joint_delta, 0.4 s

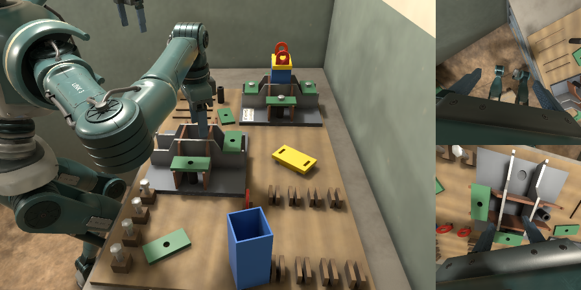R joints 92 100 -84 135 -84 97 58, 269 -386 143, -1 -1 -100, 40 92 -1, 58. L joints 112 33 -88 104 -68 99 -107, 404 102 266, 0 0 -100, 0 -100 0, 110. Torso joints 320. Base. Camera -110 -890 549, 52 61 -60, 73 -68 -5

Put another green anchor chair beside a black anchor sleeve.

R483236494354475485205500 L496502498505496496501500 T504 B500500500
